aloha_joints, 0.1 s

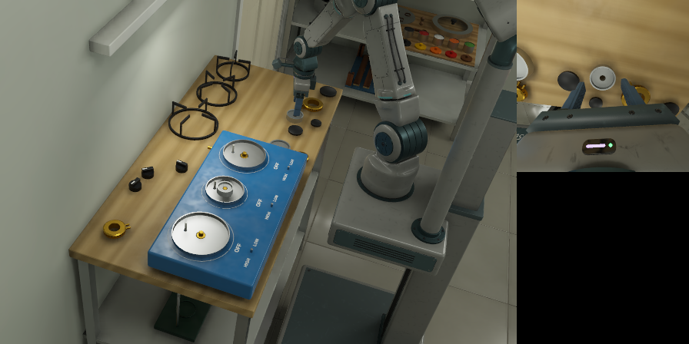R joints 39 29 -1 119 1 32 -56, 391 -283 53, 0 0 -100, 25 -97 0, 67. Torso joints 538. Base. Camera 143 1412 1246, 15 -74 -66, -95 -29 11
[0.689, 0.506, -0.020, 2.073, 0.014, 0.562, -0.970, 0.61, 0.538, 0.000, 0.000, 0.000]

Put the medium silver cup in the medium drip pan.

[0.688, 0.529, -0.020, 2.073, 0.015, 0.539, -0.968, 0.61, 0.538, 0.000, 0.000, 0.000]
